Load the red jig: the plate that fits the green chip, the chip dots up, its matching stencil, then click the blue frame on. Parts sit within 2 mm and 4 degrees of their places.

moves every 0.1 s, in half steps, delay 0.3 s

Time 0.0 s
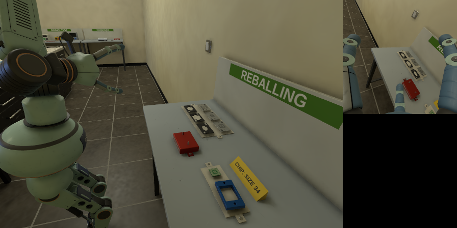C529 R449537393537517592592509462142t500418647i571541647m429541647e396467393

hold
B504498500
B515492500
B529484500
B540477500
B546474499
B547474499
B542476500
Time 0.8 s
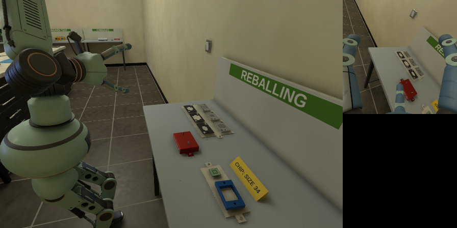C529 R458537393537517591592508461142t500418647i571541647m429541647e403467393

B531482500
B518490500
hold
hold
hold
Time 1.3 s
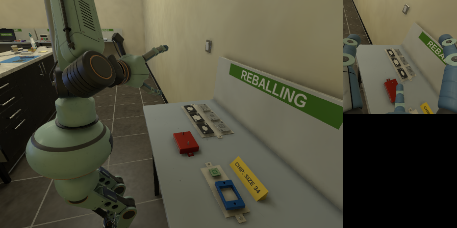C529 R485537391537517591592509462142t500418647i571541647m429541647e429467391

hold
hold
hold
hold
R507510517494498500500t500504500i496498500m504498500
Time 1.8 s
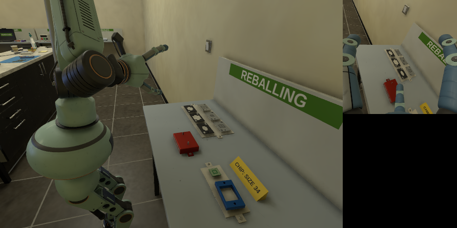C529 R484537391537517591592509461142t500418647i571541647m429541647e430467391

R518522535485494499500t500512500i490494500m510494500
R531536559477490501500t500512500i490494500m510494500
R538546576470488503500t500509499i491495499m509495499
R540550583466488501500t500506500i491495500m509495500
R542550585464486501500t500505500i490495500m510495500
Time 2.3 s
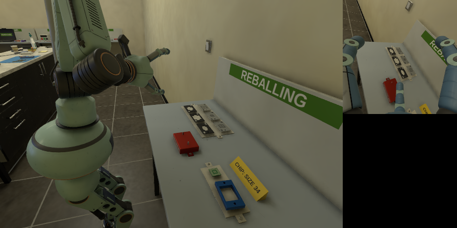C529 R487540396534523591593506464130t500427647i563536647m437536647e431467394

R542550585464486501500t500506500i490494500m510494500
R542550583466488500500t500507500i490494500m510494500
R543552586466488500500t500508500i496498500m504498500
R543552586466488501500t500508500i497498500m503498500
R543552586464488501500t500508500i498499500m502499500
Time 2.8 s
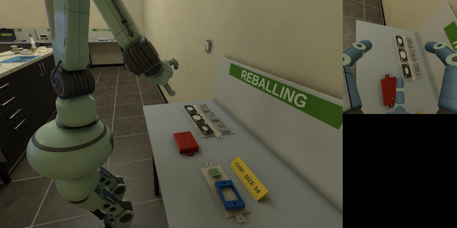C529 R498555419522551583597497476101t500438647i549528647m451528647e431465405

R542552585465486499500t500504500i488493499m512493499
R543552588466486500500t500501500i499499500m501499500
R543552588466488501500t500507499i492495499m508495499
R543552588466488501500t500501500i505503500m495503500
R543552588466486500500
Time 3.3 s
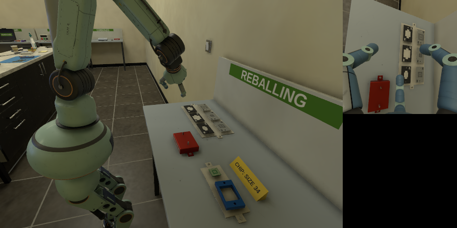C529 R509570442511576564599493492080t500448647i539523646m461523646e434466413

R543552586466486500500
R543552588465488499500
R543552588466488500500
R543552588466486500500
R540558583466486500500
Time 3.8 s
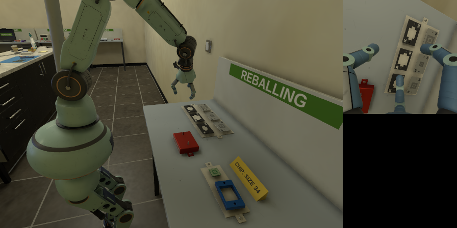C529 R520585465503593538600494507085t500450647i543525647m457525646e448473423

R535560573468488500500
R525564552475490500500
R515566532482494498500
R508554515490496499500
R503536505494498498500
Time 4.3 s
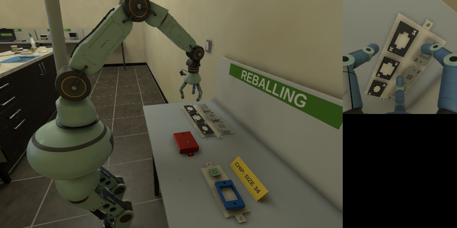C529 R530601486500600508598499521085t500449647i544525646m456525646e464490443

R500518500498498499500
hold
hold
hold
hold
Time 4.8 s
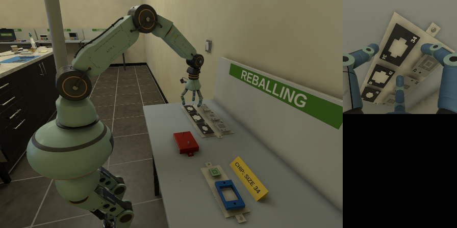C529 R532612489500600500597500524085t500449647i544525646m456525646e470500450

R503514503
R504528508
R504536508
R503534505
R503528503
R502522501
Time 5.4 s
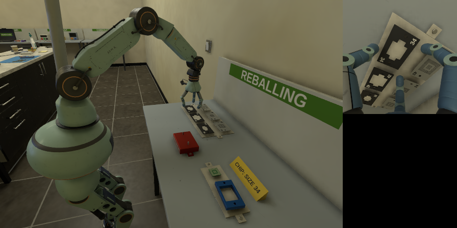C529 R532616490500600500597500524085t500449647i544525646m456525646e471502451

R500512500
R500506500
R500504500
Rt500505500i496497500m504497500
hold
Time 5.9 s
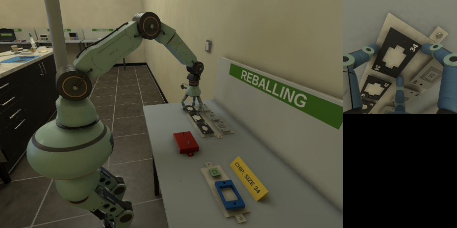C529 R533622490500600500597500524085t500449647i544525646m456525646e473506453

Rt500505500i496497500m505498500
Rt500500499i499500500m505498500
hold
Rm504497500
Rm504497500
Rm504497500
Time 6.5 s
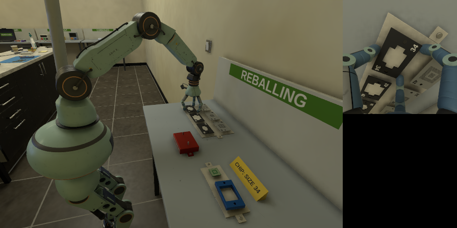C529 R533622490500600500597500524081t500452646i542524646m459524646e473506453

Rt500504500i496498500
Rt500508500i490495499m509495499
Rt500512499i485491498m514492498
Ri488492498
Rt500515498i490491498m511490497
Ri494491499m507490498
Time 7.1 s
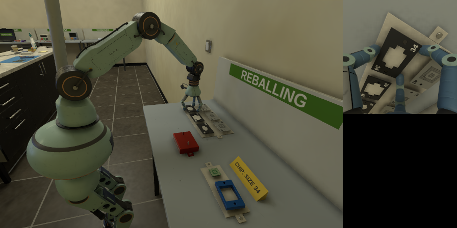C529 R533622490500600500597500524074t500453646i538523646m463523646e473506453

Rt500514498m504490498
Ri496490499m503490499
Ri497489499m503489499
R498498499
R498482499
R499462497i498489498m502489498
R499436489
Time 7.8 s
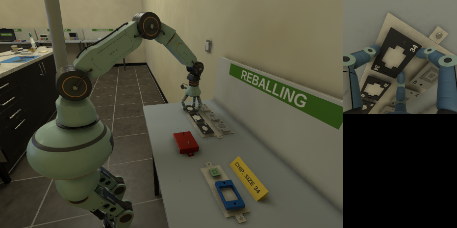C529 R533622490500600500597500524067t500453646i532522646m469521646e473506453

R495422475
R490436446i499490499m501489499
R487460418
R485484405
R484496400
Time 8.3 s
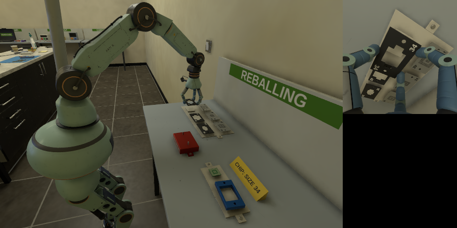C529 R532607486500600500597500525067t500452647i533521646m469520646e469498449

R485500398
R484500400
R482502400
R484502400
R485500398498502499500
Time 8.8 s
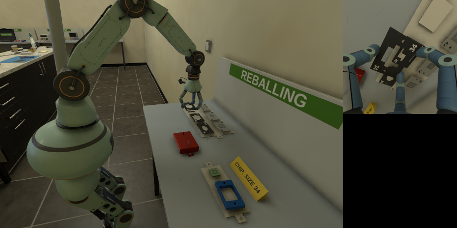C529 R528604460500600501597500525068t500452647i533521646m468520646e464487436

R484500400
R484500400
R484500400
R483504404
R486512413
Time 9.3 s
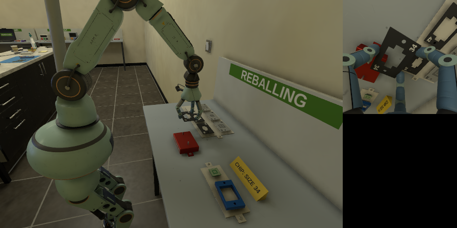C529 R524604432501600500597499524068t500452647i533521646m468520646e461481424

R491522430
R493532451
R495532471
R497526484
R499514496
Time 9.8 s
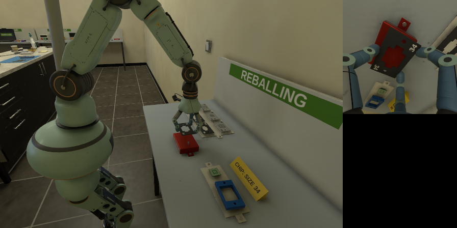C529 R520607409500600500597500524068t500452647i533521646m468520646e460479415

R500506500
hold
R500500500500502500500
hold
R500500500500500500500
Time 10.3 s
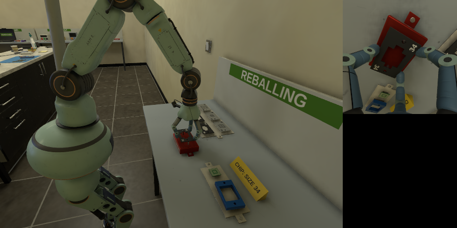C529 R520612406500600500597500524068t500452647i533521646m468520646e463482413

R503502499500496500500
R507506498500494500500
R506506500500496500500
R502504501
R500502500
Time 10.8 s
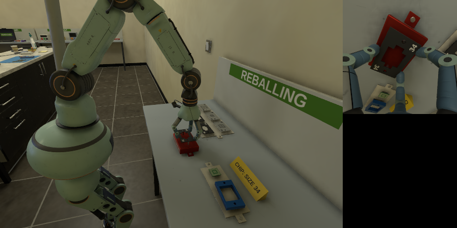C529 R520613406500600500597500525068t500452647i533521646m468520646e464482413

R500502500
R500504500
hold
R500502500
R500502500
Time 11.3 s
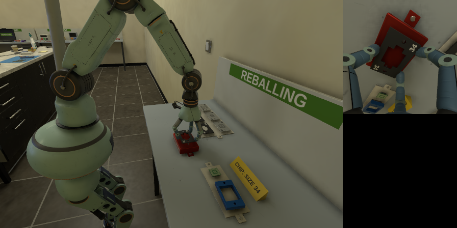C529 R520614406500600500597500526068t500452647i533521646m468520646e465483412

R500504500
R500504500
R500504500
R500504500
hold
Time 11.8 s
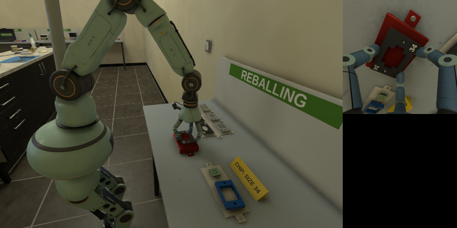C529 R520615406500600500597500526068t500452647i533521646m468520646e465483412

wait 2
Rt500508499i499496499m501496499
Rt500499500i499500500m501500500
Rt500498500i502501500m498501500
Rt500496500i504502500m496502500
Ri505502500m495501500
hold
Rt500502500i505502500m493503500
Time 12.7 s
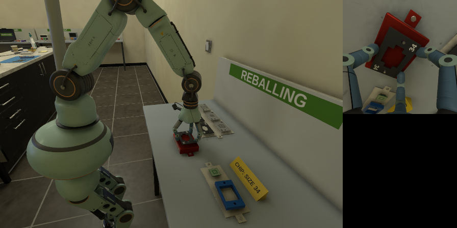C529 R520615406500600500597500526071t500449647i534522646m468521646e466484412

Rt500504500i505501500
Rm495502500
hold
hold
R500482500
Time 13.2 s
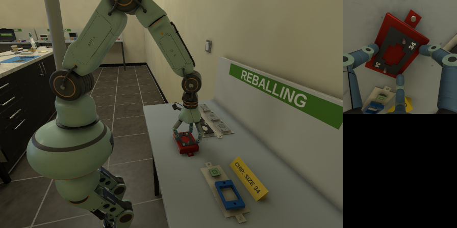C529 R520615406500600500597500526081t500450647i541524646m460524646e466484412

R502462494t500506500i495497500m505497500
R514452471t500512500i490494500m510494500
R526452445t500512500i490494500m510494500
R535472425t500512500i490494500m510494500
R539494414t500512500i490494500m510494500
R543504409500502500500t500502500i498499500m502499500
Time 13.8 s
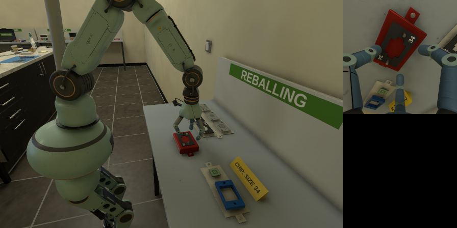C529 R522608403501600500597499526071t500457647i538522646m462522646e462481411

R543504407t500505498i493496498m507496498
R543508409498502499500t500502500i499499500m501499500
R541514414498502499500t500506499i494497499m506496499
R534524427t500508498i491495497m509495497
R527534444t500501500i499500500m501500500
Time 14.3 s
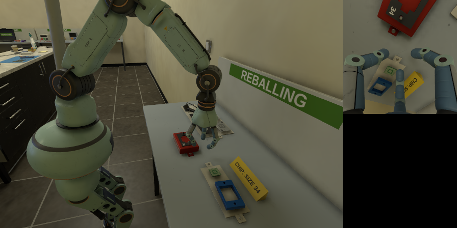C529 R532605380500600501597500525046t500470646i527515646m473516646e468486401

R517532468t500503499i497498499m503498499
R508526484t500496502i504502503m496502503
R502514494m497501502
hold
hold
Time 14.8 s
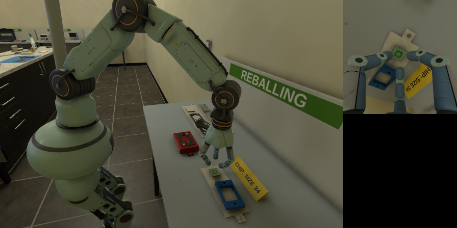C529 R541612363500600500597500524032t500476645i521512645m480512645e475497391

hold
R504512499
R507524498
R505526497
R503520499
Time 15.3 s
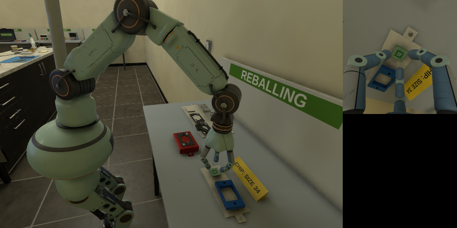C529 R541614362500600500597500524038t500473647i523513647m477513647e476498390

R500512500
hold
hold
Rt500505500i495497500m504498500
hold
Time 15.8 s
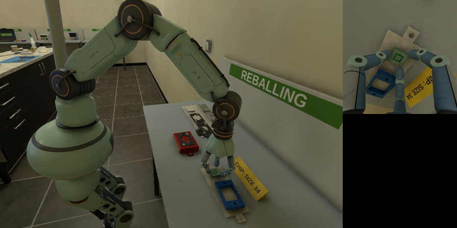C529 R542619362500600500597500524038t500473647i523513647m477513647e479502389

Rt500506500i495497500m505498500
Rt500502500i498499499m502499500
Rt500503499i494497498m505497498
Rt500506497i490495495m509495495
Rt500508496i488493494m511494494
hold
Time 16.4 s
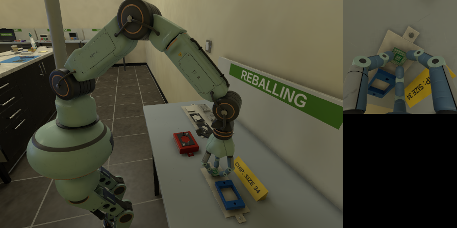C529 R542619362500600500597500524028t500479647i519511647m480511647e479502389

hold
R500478500
R499454504
R486436523
R474430546
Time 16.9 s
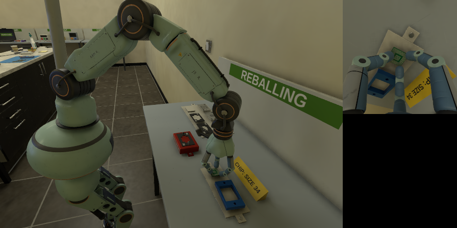C529 R542619362500600500597500524027t500479646i518510647m480511646e479502389

R460452569
R452480587499498502500
R447496596
R448500594
R448502594502500501500
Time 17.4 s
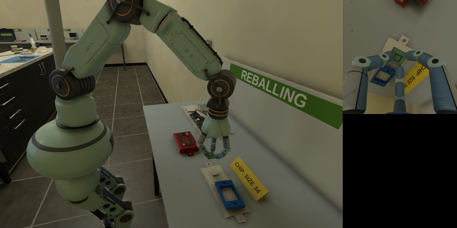C529 R537605371501600500597499524027t500479646i518510647m480511646e470490396

R452508589
R461520574
R469532555
R483534532
R492528516
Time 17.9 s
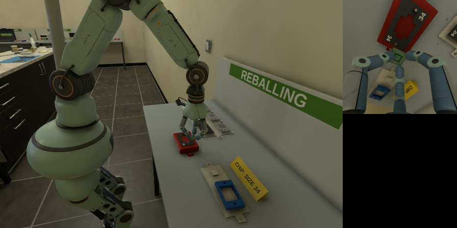C529 R523605397501600499597500525027t500479646i518510647m480511646e461480409

R496516505
hold
hold
hold
R502504501
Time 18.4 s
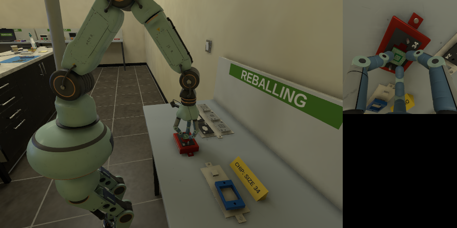C529 R518612405500600500597500525027t500479646i518510647m480511646e462481412

R501508503
R501508503
R502506501
R502504501
R500504500
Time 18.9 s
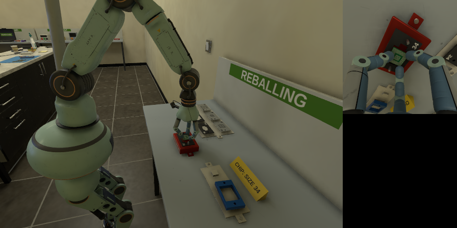C529 R518613405500600500597500525027t500479646i518510647m480511646e463482412

hold
R500502500
R500502500
R500502500
R500502500
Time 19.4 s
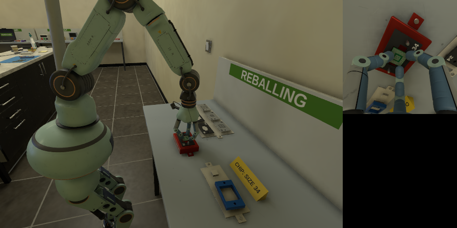C529 R518614405500600500597500525027t500479646i518510647m480511646e464482412

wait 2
Rm511494495
Rt500505498i492496496m508496497
Rt500499500i499500499m502500499
Rt500495500i504503500m497502500
Rt500494500i505503500m497503500
hold
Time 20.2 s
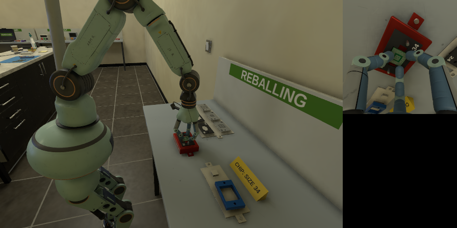C529 R518614405500600500597500525027t500479646i518510647m480511646e464483412

Rt500499500i502501500m498501500
hold
hold
R500482500
R507462504t500493500i506503500m494503500
R529452520t500481500i516509500m484509500
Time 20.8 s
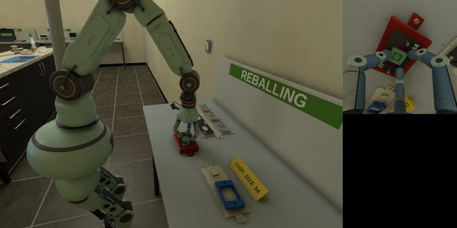C529 R518614405500600500597500525037t500474646i523513647m477513646e464483412

R555456539t500479500i518511500m482511500
R576474552
R584494557
R586502558
R586502558
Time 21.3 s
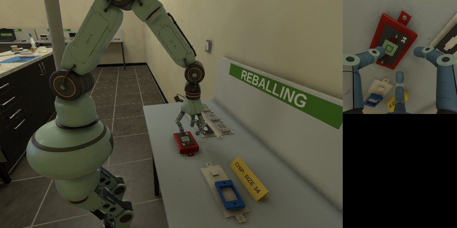C529 R525605410500600500597500525067t500457647i535520647m464520647e462481414

R586504558
R586506560
R584508557501502498500
R579516553
R567530545
